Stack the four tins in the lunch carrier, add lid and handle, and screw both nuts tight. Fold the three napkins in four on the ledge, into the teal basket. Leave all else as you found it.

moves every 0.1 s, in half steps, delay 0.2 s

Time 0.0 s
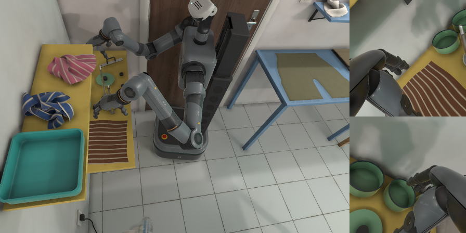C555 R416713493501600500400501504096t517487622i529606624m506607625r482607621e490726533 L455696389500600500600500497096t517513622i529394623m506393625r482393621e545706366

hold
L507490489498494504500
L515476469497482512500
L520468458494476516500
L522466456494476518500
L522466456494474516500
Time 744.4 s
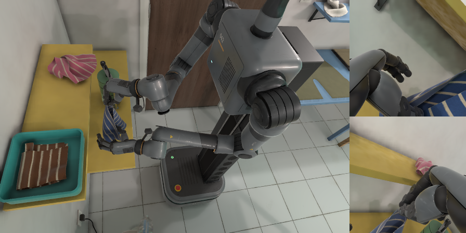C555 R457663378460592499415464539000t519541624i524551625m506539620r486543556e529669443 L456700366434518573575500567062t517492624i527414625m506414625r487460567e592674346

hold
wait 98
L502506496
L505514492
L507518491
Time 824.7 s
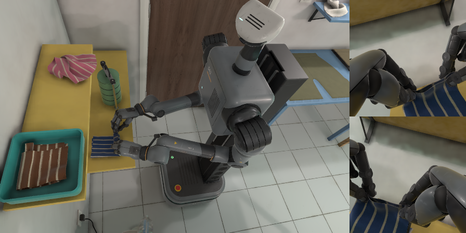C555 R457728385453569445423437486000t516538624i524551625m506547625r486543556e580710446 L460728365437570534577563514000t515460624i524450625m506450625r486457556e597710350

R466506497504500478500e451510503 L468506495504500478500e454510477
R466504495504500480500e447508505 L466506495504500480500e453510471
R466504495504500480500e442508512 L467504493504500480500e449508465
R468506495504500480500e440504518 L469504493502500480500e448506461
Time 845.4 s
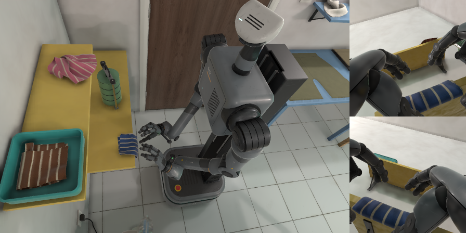C555 R489755391421499439501400500078t517499624i528594625m506594625r487540567e569712452 L493754372404500528500600500079t517501623i528406625m506406625r487460567e590712341

hold
hold
R496506500 L496506502
R492512499 L492512503
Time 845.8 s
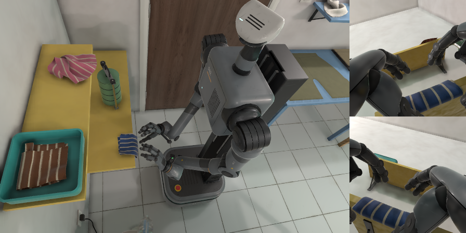C555 R489755391421500439501400500078t517499624i528594625m506594625r487540567e569712452 L493754372404500528500600500079t517501623i528406625m506406625r487460567e590712341

R486510499 L486510503
R482506498 L482506498
R480502496 L482504496
R482502496 L482500498
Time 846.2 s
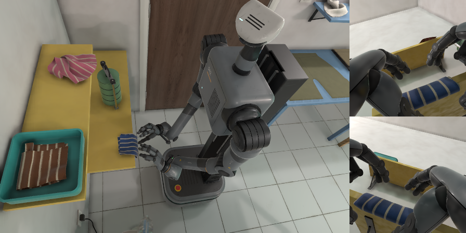C555 R487757391421500439501400500078t517499624i528594625m506594625r487540567e565713450 L490757372404500528500600500079t517501623i528406625m506406625r487460567e585712342

R482500496 L482500498
R482500498 L482500496
R482498498 L482500496
R482498496 L484498496
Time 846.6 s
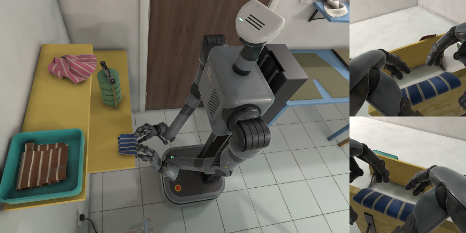C555 R483757390421500439501400500078t517499624i528594625m506594625r487540567e562713448 L487757371404500528500600500079t517501623i528406625m506406625r487460567e583713342

L488498499
hold
hold
L502500500
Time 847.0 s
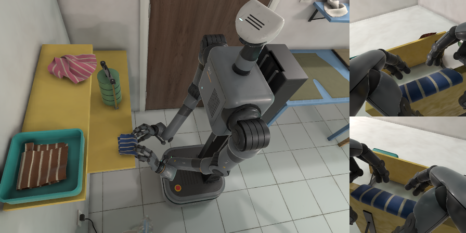C555 R481757390421500439501400500078t517499624i528594625m506594625r487540567e560713447 L484756371404500528500600500079t517501623i528406625m506406625r487460567e580713342

hold
hold
R498498500t500505500i500495500m500494500 Lt500493500i499506500m500505500
Rt500510500i499490500m500489500 L498498500t500487500i499512500m500511500
R498498500t500511500i499489500m500489500 L498496500t500495501i500503501m500502500
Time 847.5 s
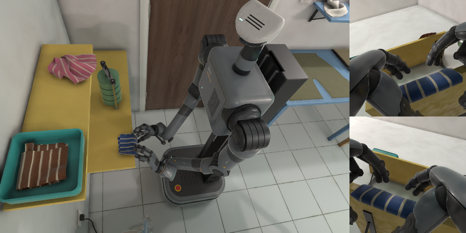C555 R481757390421500439501400500078t517499624i528594625m506594625r487540567e560713448 L484756371404500528500600500078t517501623i528406625m506406625r487460567e580713342

R500496500t500503500i500499500m500499500 Lt501486500i500507500m500507499r500500498
R500496500t501513499i500495500m500494499r500500498 L500496500t500497500i500504500m500504500r500501500
R500496500t500502500i500498500m500498500r500500501 L500496500i500503500r500500501
R502496500t500506500i500495500m500495500r500500499 L502496500t500496500i500502500m500503500r500500501
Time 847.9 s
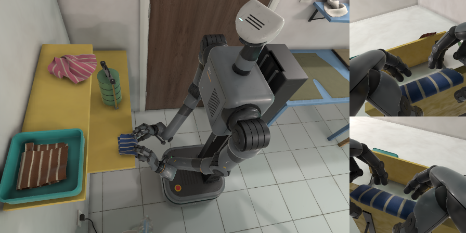C555 R480757390421500439501400500060t517509624i527585625m506585625r487540567e560713448 L484756371404500528500600500056t517488624i527416625m506414624r487460566e580713342

Rt500497500i500499500m500501500r500500501 Lt500501500i500501500m500501500
Rm500501500 L502498500i500501500
Rt500497500i500501500
L500500500
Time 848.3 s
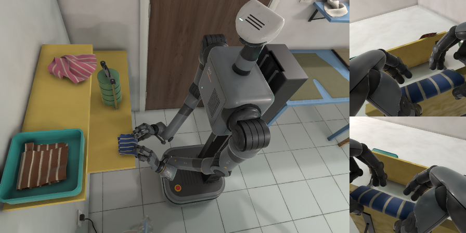C555 R481756390421500439501400500051t517514624i527581625m506581624r487540566e561713448 L484755371404500528500600500052t517487624i527418625m506418624r487460567e581713341

hold
Rt500503500i500497500m500497500 Lt500497500i500503500m500503500
R504498500t500505500i500495500m500495500 L504498500t500495500i500505500m500505500
R508496501t500505500m500495500 L508496501m500505500
R512494503t500504500i499494500m500495500 L512494501t500496500i499506500m500505500
R512492503t500504500i499494500m500495500 L512492503t500496500i499506500m500505500
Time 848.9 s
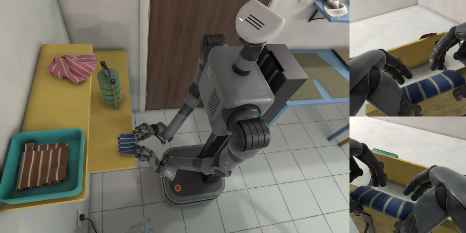C555 R481756390421500439501400500047t517515624i526578625m506578624r487540567e562713449 L485755371404500528500600500047t517485624i526422625m506421625r487460567e583713341

R512492503t500504500i499494500m500495500 L510492503t500496500i499506500m500505500
R510494501t500504500i499494500m500495500 L510494501t500496500i499506500m500505500
R508494501t500504500i499494500m500495500 L508494501t500496500i499507500m500505500
R506492501t500504500i499493500m500495500 L506492501t500496500i499507500m500505500
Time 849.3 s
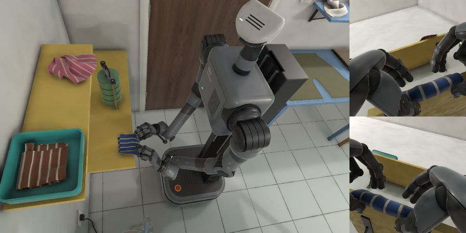C555 R483754390421500439501400500036t517519624i526571625m506572624r487540567e566712451 L487753372404500528500600500036t517481624i526429625m506428625r487460567e586712341

R504492500t500505500i499493500m500495500 L506494501t500495500i499507500m500505500
R504494500t500505500i499493500m500495500 L504494500t500495500i499507500m500505500
R502494500t500505500i499493499m500495500 L502494500t500495500i499507499m500505500
Rt500505500i499493499m500495500 L500494500t500495500i499507499m500505500
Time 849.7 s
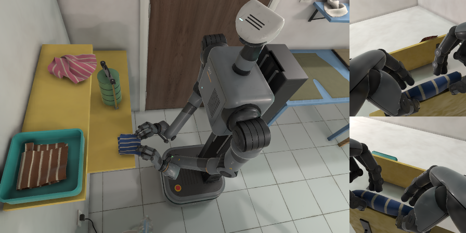C555 R485753390421500439501400499024t517524624i525563625m506566624r487540567e568712452 L488752372404500528500600500024t517476624i525437625m506434625r487460567e589712341

R500496500t500505500i499494500m500495500 Lt500495500i499506500m500505500
Rt500506500i500495500m500495500 L500498500t500495500i500505500m500505500
R500498500t500506500i499495500m500495500 Lt500494500i499506500m500505500
Rt500506500i499494499m500495500 Lt500494500i499507499m500505500
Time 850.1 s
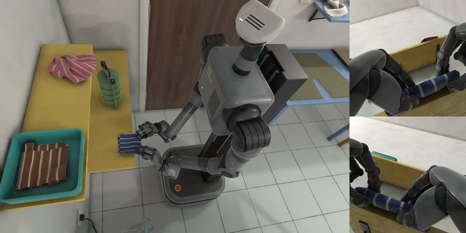C555 R485752391421500439501400500011t517530624i524555625m506560625r487540567e569712452 L488751372404500528500600500012t517470624i524445625m506440625r487460567e590712340

Rt500506500i499494499m500495500 Lt500493500m500505500
Rt500507499m500495500 Lt500492499m500506499
Rt500509499m500494500 Lt500491499m500506500
Rt500504498i500498499m500493499 Lt500496499i500502500m500506500
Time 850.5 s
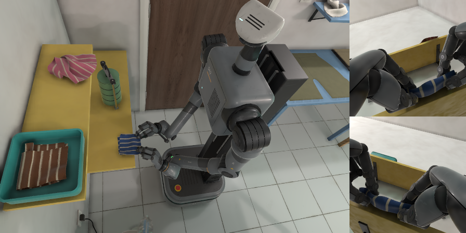C555 R485752391421500439501400500003t517534625i524551625m506555625r487540567e569712452 L488751372404500528500600500003t517467625i524449625m506446625r487460567e590712340

Rt500511497i500495499m500496498 Lt500494498i500503499m500501499
Rt502524492i499489496m500491495r500500498 Lt502482494i499510496m500506496r500500498
Rt504535486i499485493m500487491r500500497 Lt503470489i499514494m500511493r500500497
Rt504537484i499482492m500485491 Lt504464484i499518492m500515491r500500497
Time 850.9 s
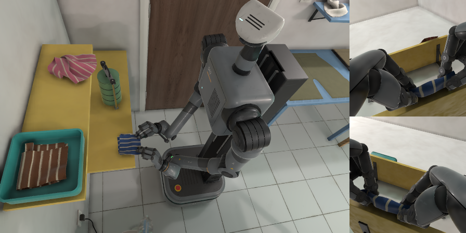C555 R485752391421500439501400500001t517533625i524550625m506552625r487540567e569712452 L488751372404500528500600500001t517467625i524449625m506449625r487460567e590712340

Rr500500497 Lr500500497
Rr500500497 Lr500500497
Rr500500497 Lr500500497
Rr500500497 Lr500500497
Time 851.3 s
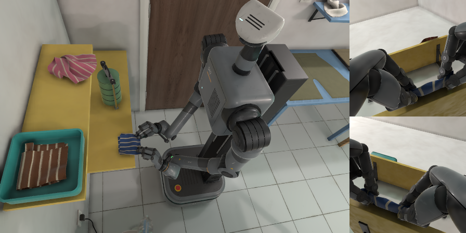C555 R485752390421500439501400500000t517534625i524550625m506551625r487540563e569712452 L488751372404500528500600500000t516465625i524449625m506449625r487460563e590712341

Rr500500497 Lr500500497
hold
Rr500501498 Lr500499498
hold
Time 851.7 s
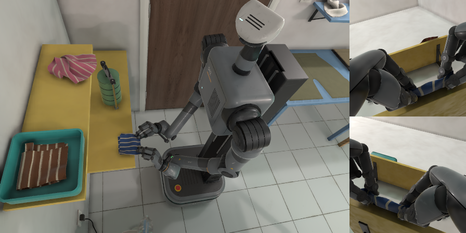C555 R485752390421500439501400500000t517534625i524550625m506551625r487540559e569712452 L488751372404500528500600500000t517465625i524449625m506449625r487460559e590712340

Rr500501499
Rr500501499 Lr500499499
Rr500501499
Rr500501499 Lr500499499
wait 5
R498490500501500494500 L498490498500500496500
R498482500501500490500e526494525 L496480498501500490500e531494487
R498478502501500488500e527492531 L498476500503500488500e538494486
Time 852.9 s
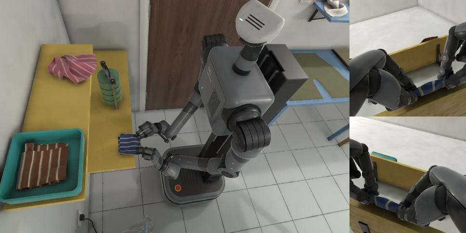C555 R485752390421500439500400499000t517534625i524550625m506551625r486542556e570712453 L488751372404500528500600500000t517465625i524449625m506449625r486458557e591712340

R498476502501500488500e527492531 L498476500503500488500
R492474499504500482500e529490533 L490474497504500482500
R486470497504500478500e529488535 L484472494504500478500
R482468496504500476500e531488527 L484470496504500476500
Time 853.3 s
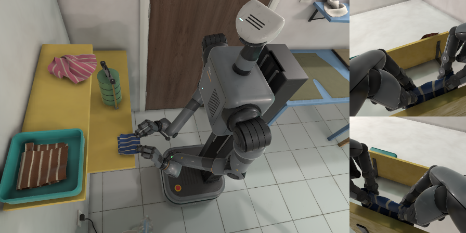C555 R484747390421508439491400498000t517534625i524550625m506551625r486542556e576710460 L487746372404509528510600502000t516465625i524449625m506449625r486458557e599710338

R482470496505500474500e535488516 L482470496505500474500
R480472498505500474500 L480470496505500474500
R478474498504502476500 L478474496504500476500
R478476496504502476500 L478476496504500476500
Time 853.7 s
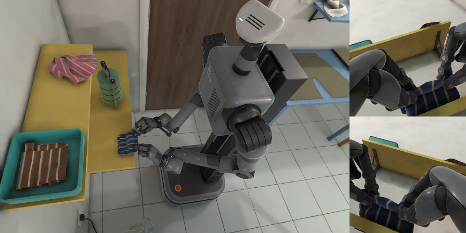C555 R480741389424525439473404494000t517535625i524550625m506551625r486542556e582707464 L483741371408525529528596505000t516465625i524449625m506449625r486458557e607708339

R478476496502500476500 L478476496504500476500
R478474496502500476500 L478476496504500476500
R476474496504500476500 L476474496504500476500
R476476498504500476500 L478476496504500476500m500514492
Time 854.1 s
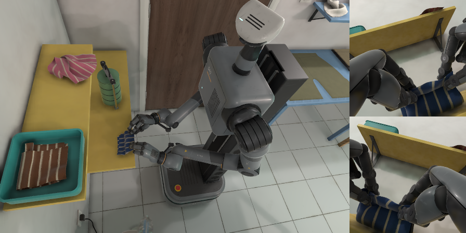C555 R475737389430540441456411492000t517535625i524550625m506551625r486542556e587706463 L479736370414540530544589508000t516465625i524449625m506449625r486457557e610706342

R476476496504500476500 L478476496502500476500
R476474496504500476500 L476476496502500476500
R478474496504500476500 L476474496504500476500
R480476498504500478500 L482476496504500478500
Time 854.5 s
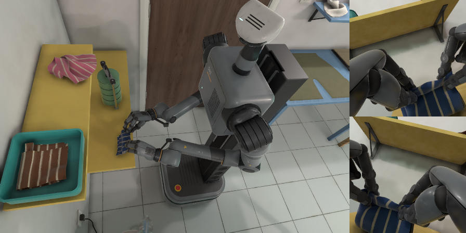C555 R470732388439554442441420489000t517535625i524550625m506551625r486542556e589706458 L474731369422554532559580511000t516465625i524449625m506449625r486458557e610706347

R482476496504500480500 L486476497504500478500
R486476497504502480500 L486476497504498478500e486502521
R486476499504502480500 L486476497502500480500
R486478499504500478500e484506476 L486478499502500480500
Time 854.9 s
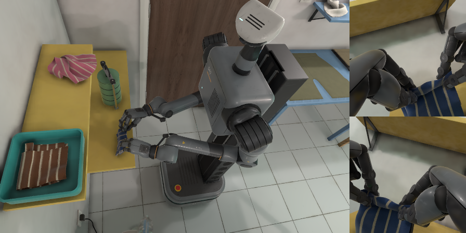C555 R467727387448564444429431487000t517535625i524550625m506551625r486542556e589707450 L470727368432565534572568513000t516465625i524449625m506449625r486458557e607706352

R486476497504500478500e475510491 L484478496504500478500e474510495
R486476499504500480500e470510497 L484476498504500478500e470514481
R486480499504500482500e468510501 L486478499504500482500e468514475
R490488499503500488500e476508502 L492486499501500488500e479508484
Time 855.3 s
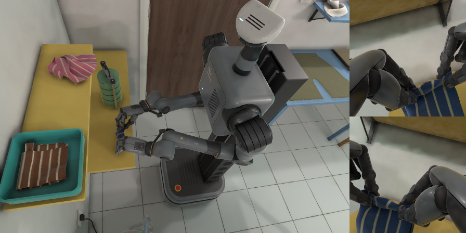C555 R464723387459573446419444485000t517535625i524550625m506551625r486542556e585709447 L467722368443574536581556515000t516465625i524449625m506449625r486458557e602709351

Re490502501
R500498500
hold
hold
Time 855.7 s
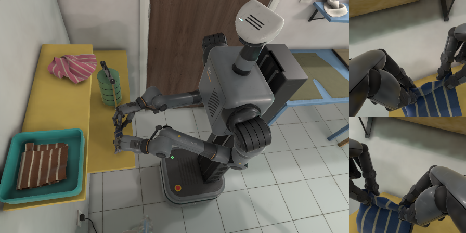C555 R463721386464577447415450484000t517535625i524550625m506551625r486542556e582710447 L466720368448577536585550516000t516465625i524449625m506449625r486458557e599710349

hold
hold
R500500498
hold
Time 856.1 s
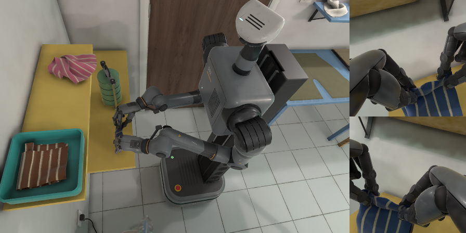C555 R463721386464577447415450484000t517535625i524550625m506551625r486542556e582709447 L466720368448577536585550516000t516465625i524449625m506449625r486458557e599710349

hold
hold
hold
hold
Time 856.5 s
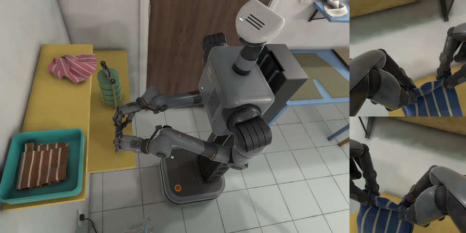C555 R463721386464577447415450484000t517535625i524550625m506551625r486542556e582709447 L466720368448577536585550516000t516465625i524449625m506449625r486458557e599710349

R500498500
R500492500e498494502 L500492500e500494500
R500484500e498484502 L500484500e500484500
R500476500e500474500 L500474500e500474500
R500468500e500466500 L500468500e500466500
R500458500e500460500 L500458498e500460500
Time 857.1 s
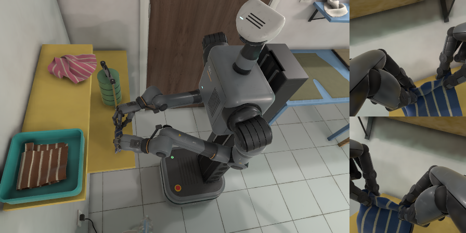C555 R463718386464577447415449484000t517535625i524550625m506551625r486542556e582707447 L466718368448577536585550516000t516465625i524449625m506449625r486458557e599707349

R500452500e500458500 L500452500e500458500
R500448500e498458498 L500448500e500458500
R500450500e498458498 L500450500e500458500
R500456500e500458500 L500456500e500458498
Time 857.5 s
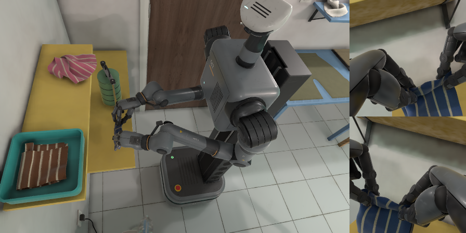C555 R463710386464577447415449484000t517535625i524550625m506551625r486542556e581700447 L466709368448577536585550516000t516465625i524449625m506449625r486458557e599700349

R500458500e500458500 L500458500e500458498
R500458500e500458500 L502460500e502458500
R500460502e500458500 L502460500e502458500
R500460502e500458500 L500458500e500458500
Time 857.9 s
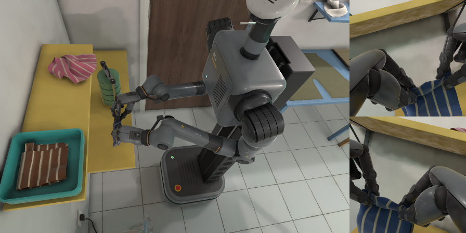C555 R462699386464577447415449484000t517535625i524550625m506551625r486542556e581689447 L466698368448577536585550516000t516465625i524449625m506449625r486458557e599689349

R502460500e500458500 L500460500e500458500
R500458500e500458500 L500458500e500458500
R500460500e500458500 L500460500e500458500
R500458500e500458500 L500456500e500458500
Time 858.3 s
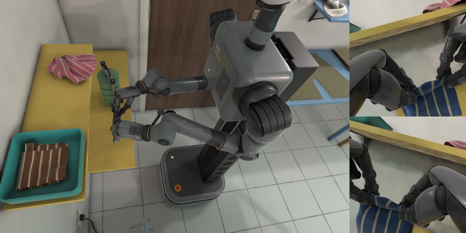C555 R463690386464577447415450484000t517535625i524550625m506551625r486542556e581680447 L466689368448577536585550516000t516465625i524449625m506449625r486458557e599680349

R500458500e500458500 L500458500e500458500
R500458500e500458500 L500458500e500458500
R500458500e500458500 L500460500e500458498
R500458500e500458500 L500458500e500458498
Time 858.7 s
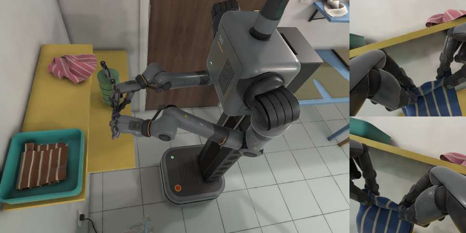C555 R463682386464577447415450484000t517534625i524550625m506551625r486542556e581673447 L466681368448577536585550516000t516465625i524449625m506449625r486458557e599673349

R500458500e500458500 L500458500e500458500
R500458500e500458500 L500458500e500458500
R500458500e500458500 L500460500e502458500
R500458500e500458500 L500458500e502458500
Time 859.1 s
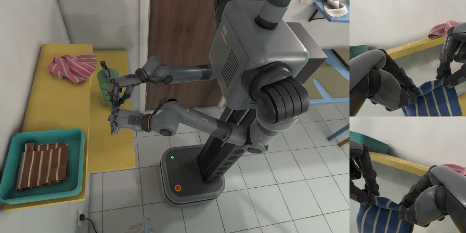C555 R463673386464577447415450484000t517534625i524550625m506551625r486542556e581664447 L466672368448577536585550516000t516465625i524449625m506449625r486458557e599664349

R500458500e500458500 L500458498e502458500
R500458500e500458500 L500456498e500458500
R500460500e500458500 L502458500e502458500
R500460500e500458500 L502458500e502458500
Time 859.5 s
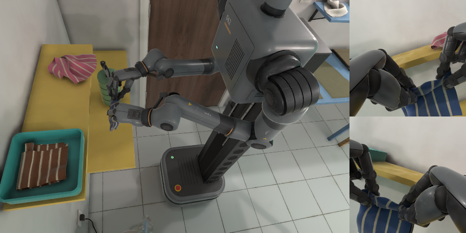C555 R462664386464577447415450484000t517534625i524550625m506551625r486542556e581655447 L466663368448577536585550516000t516465625i524449625m506449625r486458557e599655349

R500462500e502458502 L500462500e500458498
R502468500e502458502 L500470500e502458498
R500478500e502468502 L500480500e502468500
R500488500e500482500 L500488500e502482500
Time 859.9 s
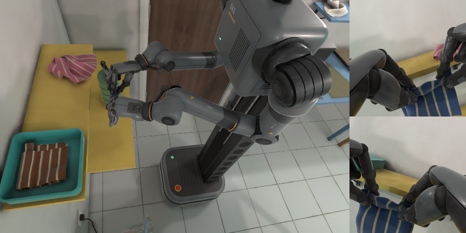C555 R462654386464577447415449484000t517534625i524550625m506551625r486542556e581643447 L466654368448577536585550516000t516465625i524449625m506449625r486458557e599643349

L500494500e500496500
Le500502500
hold
hold
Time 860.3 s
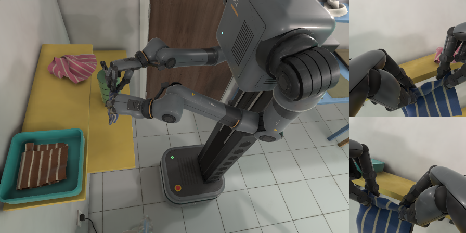C555 R463652386464577447415450484000t517534625i524550625m506551625r486542556e582641447 L466652368448577536585550516000t516465625i524449625m506449625r486458557e599641349

hold
hold
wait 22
R501480492500500498500e494502501 L501480490e496502478
R502462482e486504503 L502462480500500498500e490506455
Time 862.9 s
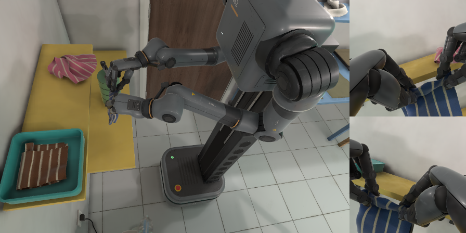C555 R463652386464577447415450484000t517534625i524550625m506551625r486542556e582641447 L466652368448577536585550516000t516465625i524449625m506449625r486458557e599641349

R505456474500500498500e480506504 L502456476e488506442
R503456474500500498500e475506506 L502456476502500498500e484504440
R502456476500500498500e471506507 L502454476502500498500e482502440
R502456478500500498500e467506509 L502454478500500498500e480500442
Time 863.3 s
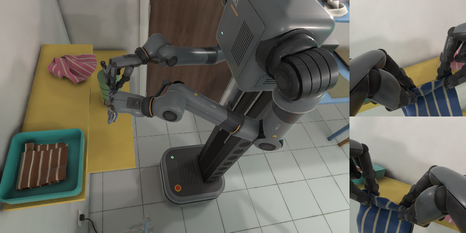C555 R463644382465578447414451484000t517534625i524550625m506551625r486542556e578642448 L467643363449578537586549516000t516465625i524449625m506449625r486458557e597642338

R504456478500500498500e463506510 L502454480500500498500e480498454
R504456478500500498500e459506510 L502456478500500496500
R503460474500500496500e453506507 L503460474
R499464468e449504505 L499464470500500496500
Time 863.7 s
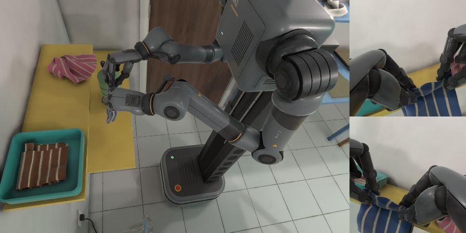C555 R464634377466578448414452484000t517534625i524550625m506551625r486542556e570644449 L467633358450579537587547516000t516465625i524449625m506449625r486458557e593642328

R497466466500498496500e445502503 L499466468
R499468466e443500502 L497466466500500496500
R499468468502500496500e441498502 L499468466
R499466468e438496500 L499464468500500496500
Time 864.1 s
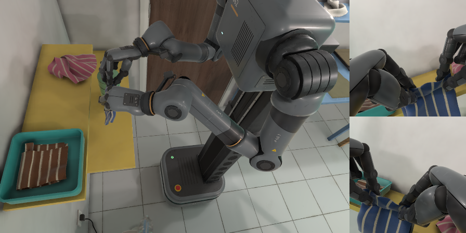C555 R464627370469579448412455483000t517534625i524550625m506551625r486542556e559644450 L467626351452580537588545517000t516465625i524449625m506449625r486458557e589642322

R499466470500500496500e438492498 L499466468
R499470468e438490498 L499468468500500496500
R500474462500500498500e438488494 L500474462
R500480456500500498500e443486490 L500480458500500498500
